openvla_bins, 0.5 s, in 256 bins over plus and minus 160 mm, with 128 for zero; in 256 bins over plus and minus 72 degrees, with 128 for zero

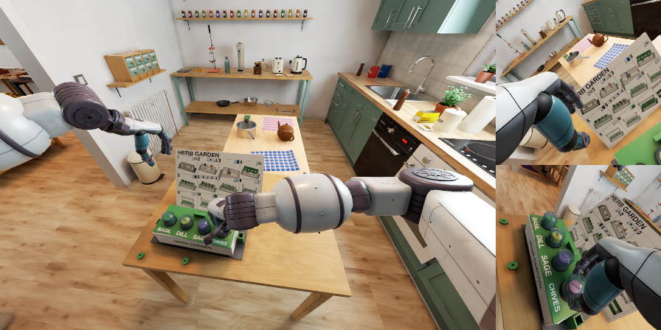R -98 228 618, 0 76 65, -57 -53 62, 40, tips 21 26 153, 34 87 155, 9 86 155. L -329 -35 608, 0 76 65, -32 62 -72, 52, tips 21 -22 153, 34 -94 155, 10 -94 155. Base. Camera 713, 0 -76 -65

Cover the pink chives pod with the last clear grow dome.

128 132 132 128 128 128 54 128 128 128 128 128 128 128 128 128 128 128 128 128 128 128 113 128 128 128 128 128 128 128 128 128 128 128 128
